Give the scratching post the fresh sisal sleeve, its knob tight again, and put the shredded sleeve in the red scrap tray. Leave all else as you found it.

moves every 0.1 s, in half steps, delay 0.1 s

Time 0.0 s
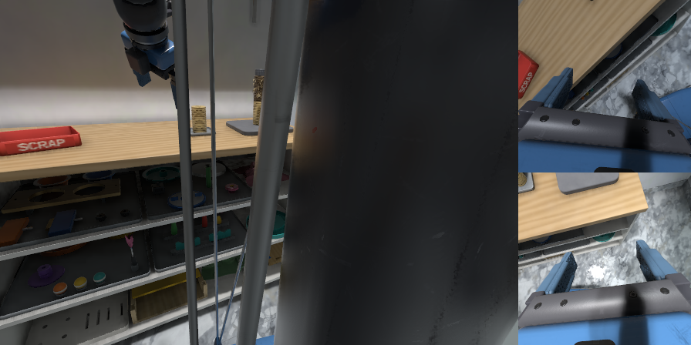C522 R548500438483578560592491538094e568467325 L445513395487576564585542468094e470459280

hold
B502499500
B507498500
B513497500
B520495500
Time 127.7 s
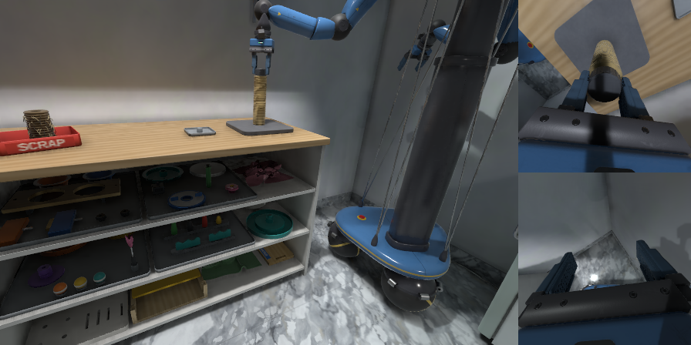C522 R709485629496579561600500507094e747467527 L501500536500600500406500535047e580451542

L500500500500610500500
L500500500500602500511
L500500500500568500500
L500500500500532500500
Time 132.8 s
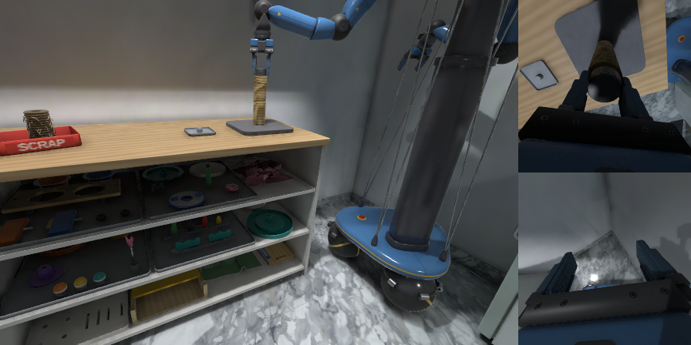C522 R709485629496579561600500507094e747467527 L501500536500600500599500484047e580451542

L500498500500608502500
L500498500500608502500
L500498500500608502500
L500498500500608502500
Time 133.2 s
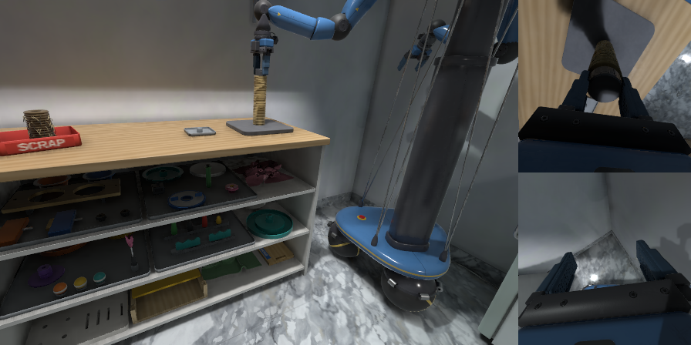C522 R709485629496579561600500507094e747467527 L501500536500600500564500423047e580451542

L500498500502608502500
L502498500502608500500
L502498500502608500500
L502498500502608500500
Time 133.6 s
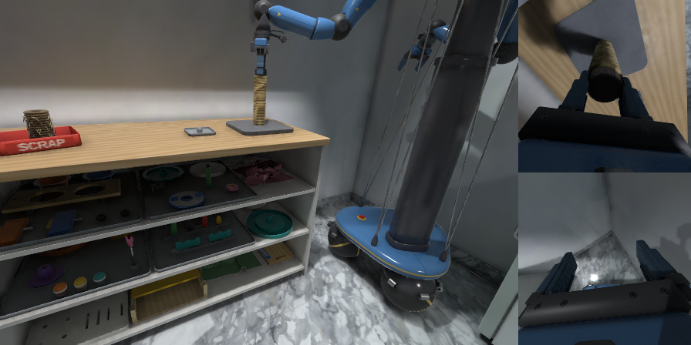C522 R709485629496579561600500507094e747467527 L500500536500600500476500403047e580451542

L500498500502608500500
L500498498502608500500
L500498498502608500500
L500498500500606500500
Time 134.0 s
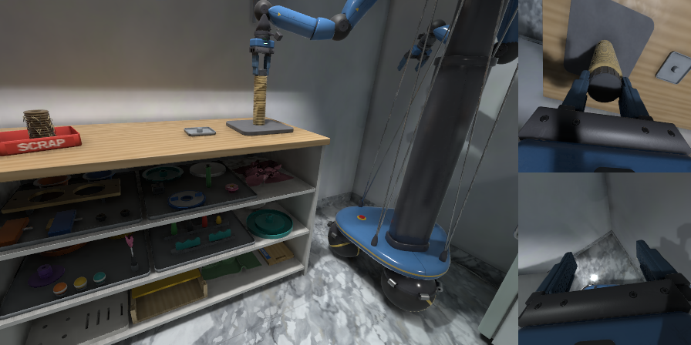C522 R709485629496579561600500507094e747467527 L501500536500600500413500451047e580451542

L500498500500606500500
L500498498500608500500
L500498498500608500500
L500498498500600500500
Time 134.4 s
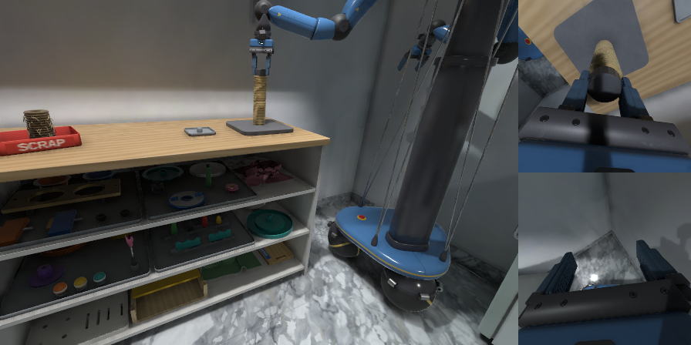C522 R709485629496579561600500507094e747467527 L501500536500600500405500531047e580451542

L500498500500564500500
hold
hold
hold
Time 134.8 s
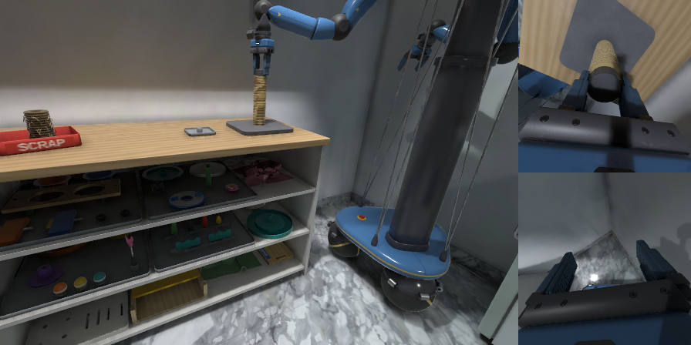C522 R709485629496579561600500507094e747467527 L501500536500600500428500570047e580451542

L500498498500522500500
L500498498500536500500
L500498498500528500500
hold
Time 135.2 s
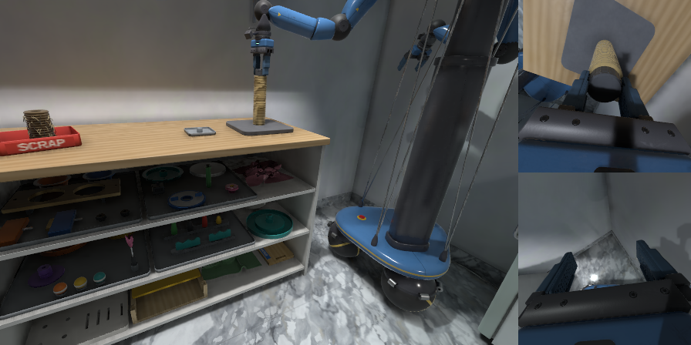C522 R709485629496579561600500507094e747467527 L501500536500600500437500578047e580451542

hold
L500498500500504500540
L500498500500500500540
L500498500500500500540
L500494500500500500540
